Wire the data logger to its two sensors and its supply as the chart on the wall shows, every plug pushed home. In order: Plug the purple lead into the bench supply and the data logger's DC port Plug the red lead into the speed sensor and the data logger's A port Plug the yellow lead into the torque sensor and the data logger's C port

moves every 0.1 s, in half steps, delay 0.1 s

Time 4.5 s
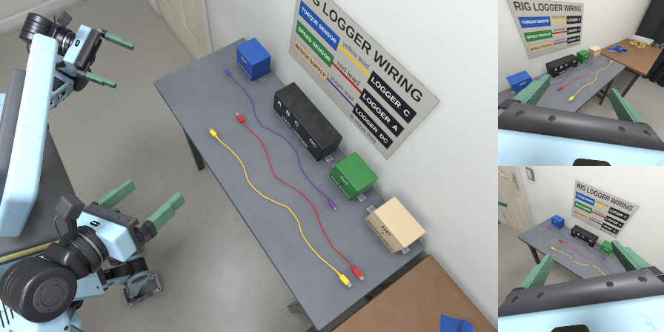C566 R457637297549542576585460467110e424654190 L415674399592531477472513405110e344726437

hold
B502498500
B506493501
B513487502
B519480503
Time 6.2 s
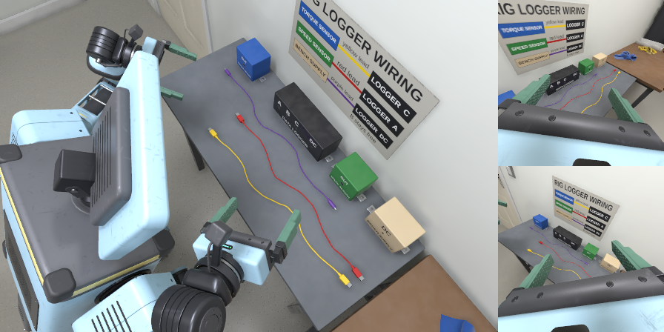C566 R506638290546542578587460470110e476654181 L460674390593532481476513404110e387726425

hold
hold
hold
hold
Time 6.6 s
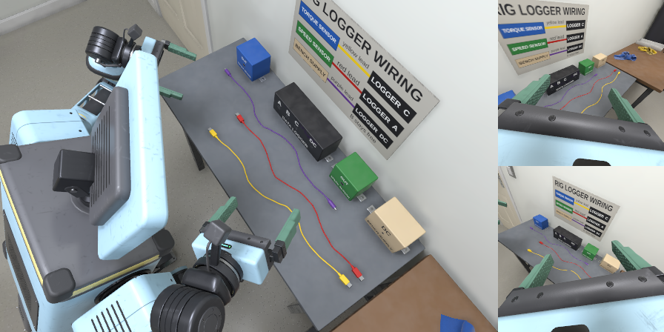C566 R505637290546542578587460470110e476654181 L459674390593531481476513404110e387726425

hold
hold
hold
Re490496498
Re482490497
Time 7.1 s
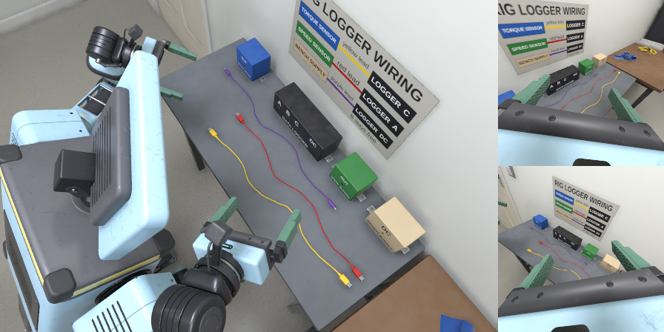C566 R505637290546542578587460470110e476653181 L459674390593531481476513404110e387726425

Re478488496
R500508497500500500460 L502502506500498500460
R500524494500500500460 L507508518500496500460
R504546489500500500460 L516516534500490503460
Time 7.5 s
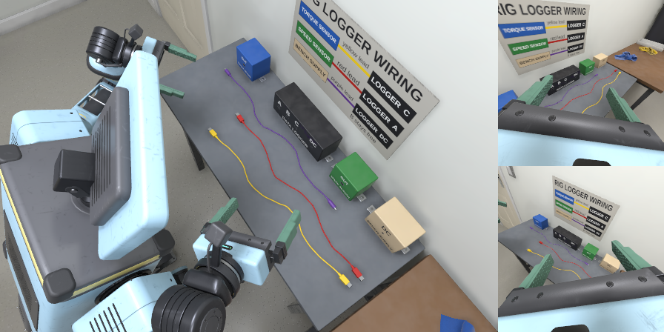C566 R505641289546542578587460470089e474654179 L460675392593532483478513403080e386727424

R511566485500500500460 L523524551500484503462
R530576482500500500468 L528532560498480504500
R558572484 L525536560498478504500
R578568486 L520538557498476504500
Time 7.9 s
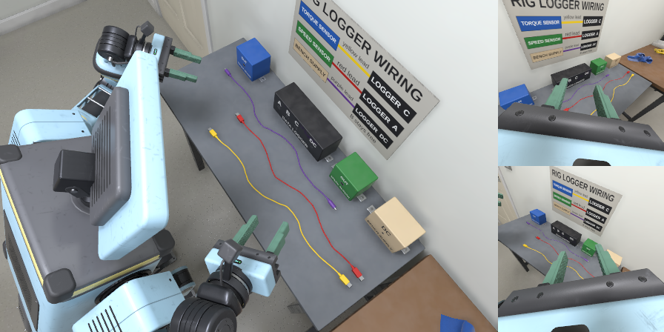C566 R512654286546541579587460470050e482670176 L465681403594534495490511401049e383731423

R582572488 L515540551498474504500
R574576491 L512540548498474504500
R567580495 L508540546500474506500
R561582500 L507540544498474504500e492518491
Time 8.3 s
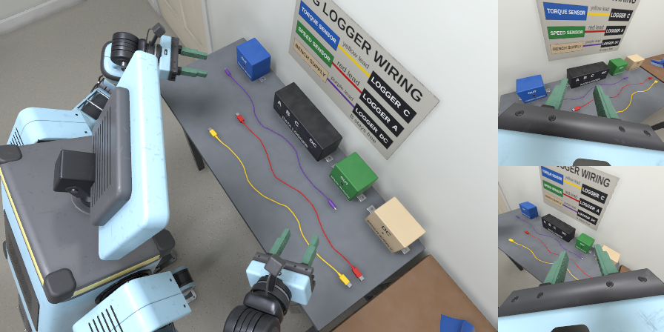C566 R528671284546542579587460471050e493694180 L467690414592538512509510401049e379734422

R555586508 L505538543498472504500e496518490
R548588519 L504538539497472505500
R539588530 L504538539497472505500
R530584538500502500500 L506538540495472504500
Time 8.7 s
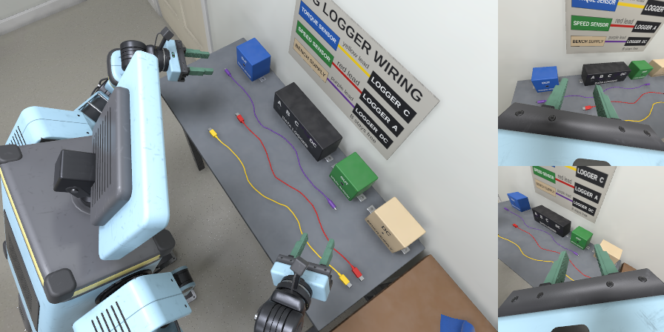C566 R538689288546542579587460471050e496711185 L468698423586541530529509405049e378737420

R522578541 L508538543497472503500
R522568541500510503500e518532530 L509536545497474503500
R529558543498524507500e536548554 L510536542497474505500
R532548546499532508500 L510534542495472504500
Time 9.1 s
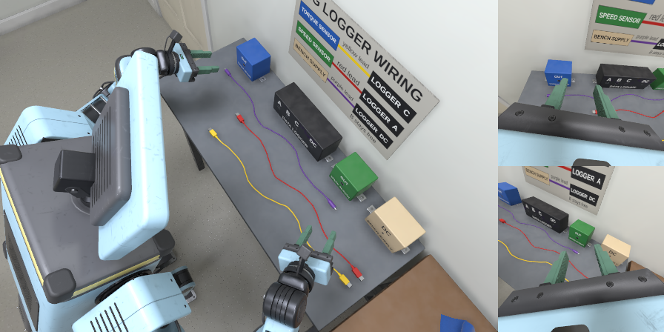C566 R545706299553544572584463461050e500718191 L470707433576545547549508413049e379740418

R528544545501536510500 L510534542497472503500
R518542540501538510500 L507534539497474503500
R509538535501538510500 L507532536495474504500e508494503
R501536528502536509500 L507530536494474502500e505486509
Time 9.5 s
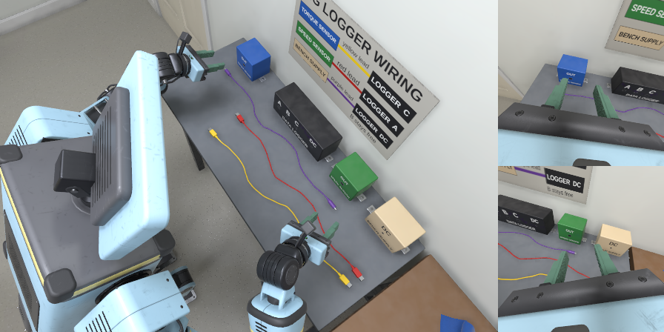C566 R548715308567548556573469439050e507730210 L472715441564548560565507425049e382741418

R496536522502536509500 L507530536494472502500e502478514
R492534515502536509500 L507530533494472502500e494458526
R488532508502536509500e510516555 L506530532496474501500e490444535
R492532507502538509500e517496544 L503530531496474501500e493442532
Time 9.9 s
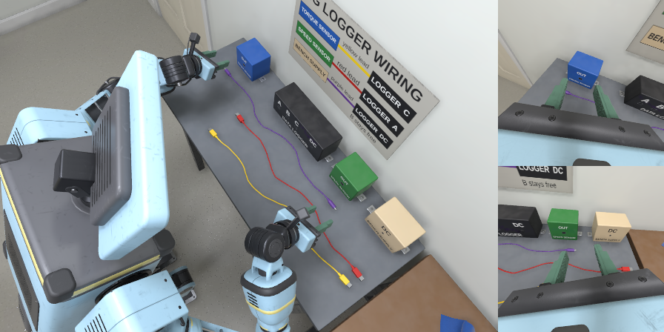C566 R546721310576551540558474423050e509736224 L474721448552551569578505438049e381732423

R508528512504536507500e529468536 L504530529494474502500e505450524
R521528519505536509500e537446534 L504528526494474502500e514458517
R530528522505536509500e535446544 L504528526494474502500e520466511
R533524527505536509500e527456553 L502524524496472501500e524472506
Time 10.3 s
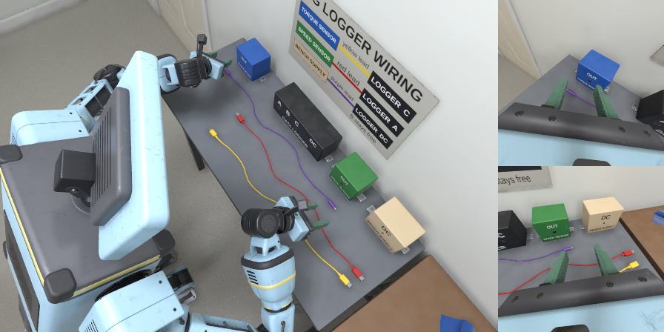C566 R550727314582555519536479409050e516727233 L474727454536554576589504454049e384723427

R530524529507536508500e520468560 L503526521494474500500e528480502
R529524528505536506500e514476565 L504526520494474500500e530484498
R528524526505536506500e510478563 L503524519494474500500e533488495
R527522525507536508500e508472562 L503522519494474500500e534490494
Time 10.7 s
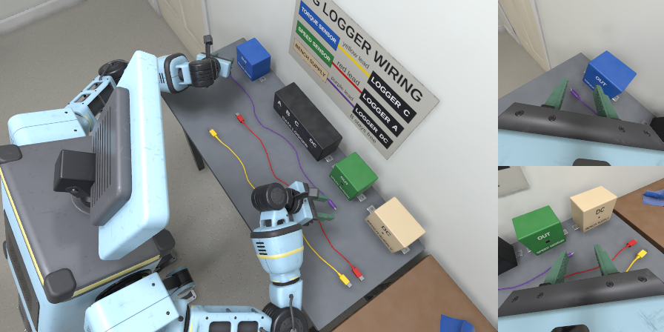C566 R557732320581558499510484402050e519721246 L475732458521557579596503473049e390720426

R524522524508536506500e506470559 L502524517494474500500e534490494
R522520523507536505500e504470557 L502522514494474500500e534486494
R520520520507536505500e501468557 L500522513494472500500e534484494
R519520518510536505500e499468554 L501522510494474500500e534482494
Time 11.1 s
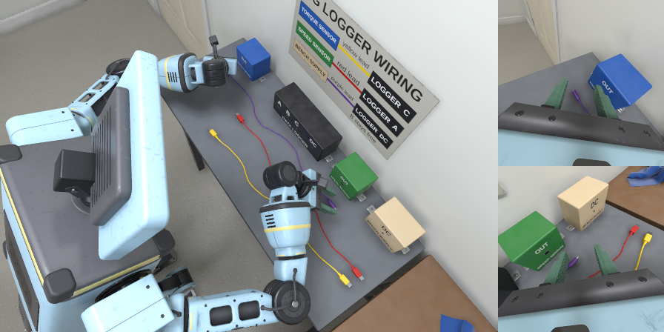C566 R562737325576562480483489402050e520714259 L475737462504561579600502493049e397717425

R516520518510536505500e496470554 L501520510494474500500e533482493
R513520515508534503500e493472553 L501518510496474498500e533482493
R510518512507534502500e491472550 L501518507495474497500e533482490
R508518509508536503500e488472550 L500518506495474497500e533482490
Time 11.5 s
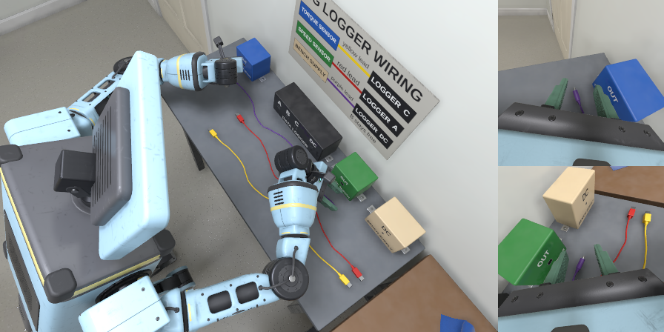C566 R565741328567565464458494410050e519708271 L475742464489563577599501513049e404713423

R504520507508536503500e486476549 L501518504495474497500e534482487
R502520506508534501500e485480544 L500518503496474498500e534484487
R503516503507530499500e486484536 L498512501496478498500e529482488
R500514500506524500500e489488528 L500510500496482498500e522482489
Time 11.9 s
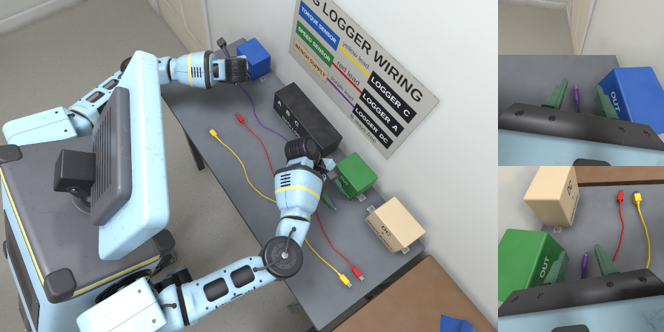C566 R566745329556568452436499423050e515704280 L475745465476566571595500531049e411709421

R497508500504514502500e493490517 L500506500497488500500e516486494
R497504500503508500500e497494508 L500504500499494498500
hold
R500500500
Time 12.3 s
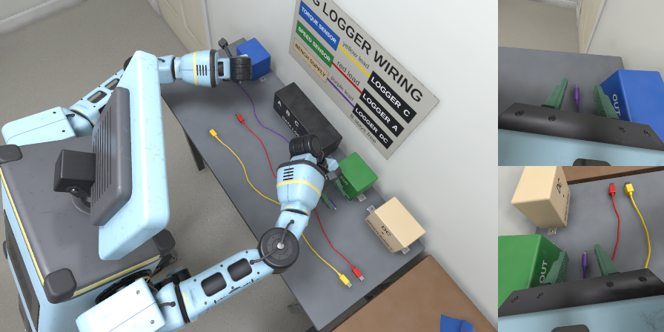C566 R565746329552569450430501429050e514702283 L475746465473567569593500537049e413707420

hold
hold
hold
R498522501498500501484 L500524500500500500484e503498500
R498542504e495508510 L500548500e503498497
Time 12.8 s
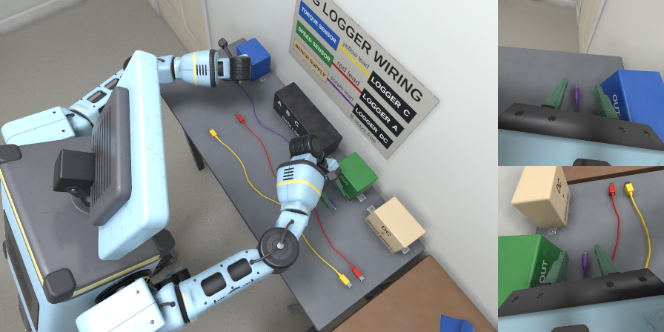C566 R565750329551569449430499429038e514703283 L475750465473567569593500537038e413707420

R498550504e495510510 L501558502500502503500e503502495
R500540503 L501550502e506502495
R500530500 L500532500500500500500e505502496
R500514500 L500514500e502496499
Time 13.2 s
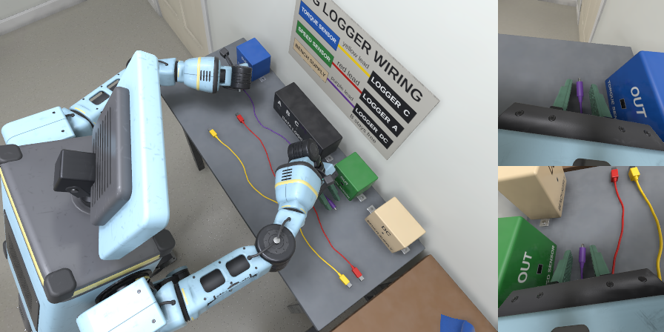C566 R565757330551569449430499429034e513706285 L475758465472567569593501537033e415708419

hold
hold
R498502501500500500467 L500502497499500498467
hold
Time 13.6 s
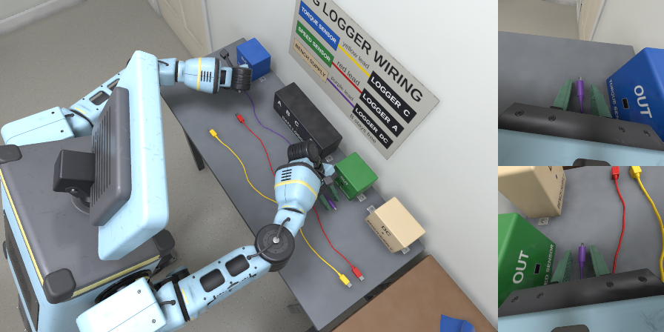C566 R565757329552569449430499429027e513706285 L475759465473567569593500537029e415707419

hold
R501502502
hold
hold
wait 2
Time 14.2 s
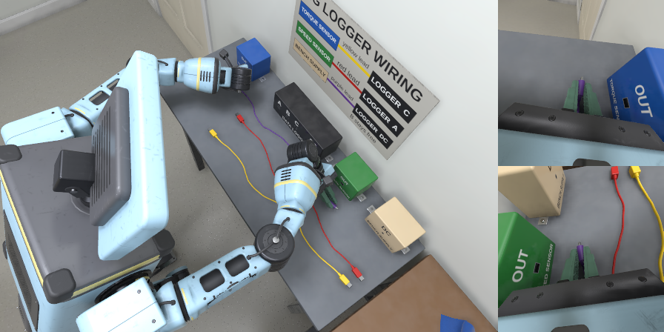C566 R565757330552569449430500429011e512706286 L475759464473567569593500537012e415707419

R500484500 L502482499
R500460500501498502500 L503460497500502500500
R503428497501488502500e521452472 L506428489500512500500
R503408492500478500500e528432452 L513408478500522500500e477444520
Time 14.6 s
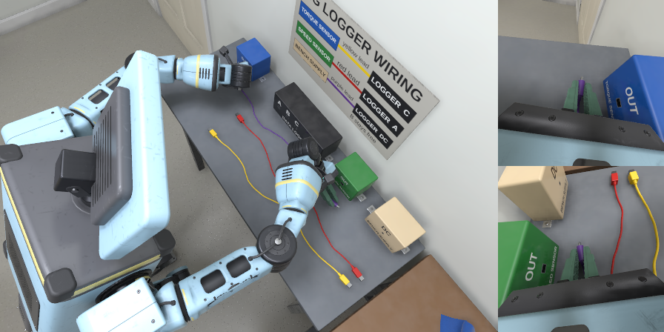C566 R565749330553569451433499426011e515701282 L476751463476567570594500533012e413703421

R507400486500472500500 L518402466501528502500e477432517
R508408482500470500500 L526408454501530502500
R510416478500470500500 L534416444498530501500
R512424474500470500500 L537424436498530501500
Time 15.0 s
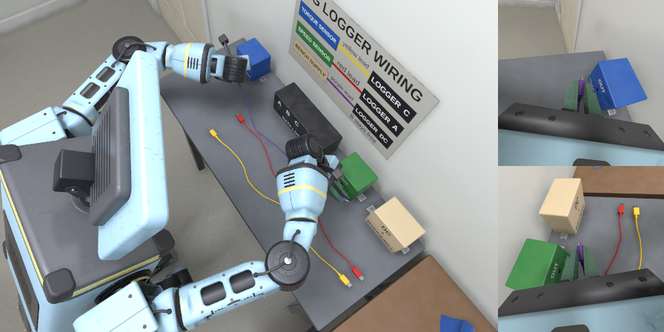C566 R567727325564569466454500411011e520687269 L483728452493567574600501508012e410691423

R514434470500472500500 L545434427500530500500
R515446468500474500500 L547446420500528500500
R517454467499474498500 L552456413500526500500
R518464466500476500500 L555464413500524500500e539464472
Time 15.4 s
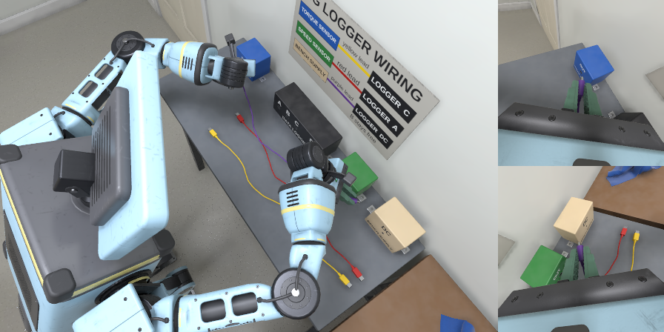C566 R570716319569569478470500405011e523681254 L492718437507567574599500490012e414685420

R520474465500476500500 L558474411500524500500e542458463
R521480463500476500500 L558480408500524500500e544472462
R521488463500476500500 L558490405500524500500e547486459
R520496465500478500500 L559496407500524500500
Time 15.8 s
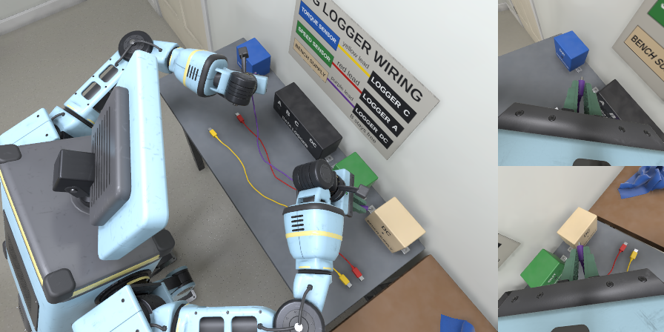C566 R574712311572569491488500401011e523680240 L504714417520567571596501472012e424679412

R521500466500478500500 L561500405500524500500
R521508466500476500500 L559508407500524500500
R521516466500474500500 L561516408500526500500
R521522466500474500500 L560524411500526500500
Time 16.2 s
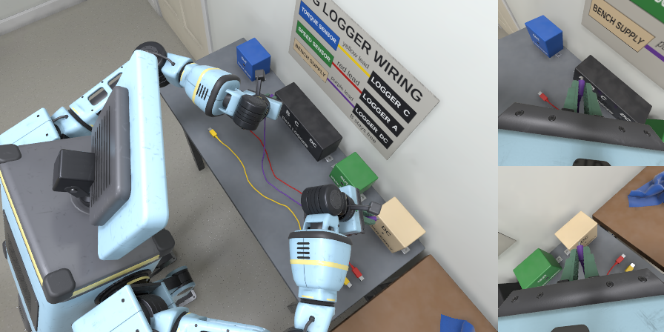C566 R579714303572569505508499400011e521682227 L519716394534567566588501453012e434679402

R521534469502472499500 L559534412500528500500
R521544472502470499500 L557544416500532500500
R520558477500468500500 L555558426499534498500
R518568484500464500500 L551568440500536497500
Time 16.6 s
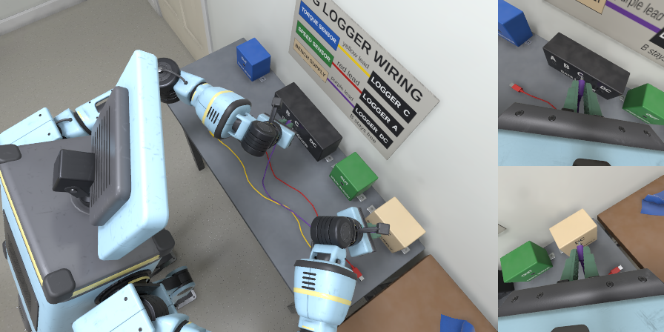C566 R583723298570569520528500404011e518688215 L530724379547567557577501436012e442685392

R520580493499462498500 L547580454500538500500
R521584500500464500500 L542584469500536500500e503538497
R521580506500472500500 L536580487499530498500
R519566510502480499500 L528570499499522498500
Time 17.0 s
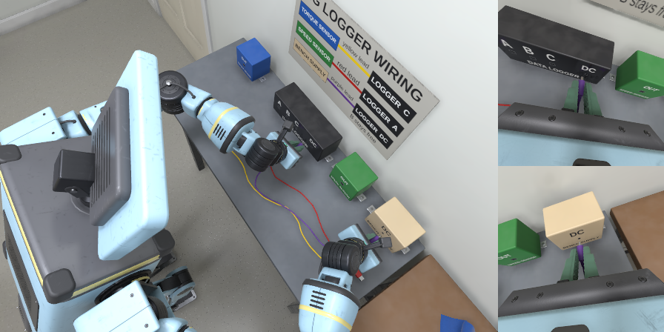C566 R588740298562569537551500414011e516695210 L539742371560567544559500419012e443694391

R515548511 L519550507
R511530506 L512530508
R505514503500500500500
L501504502
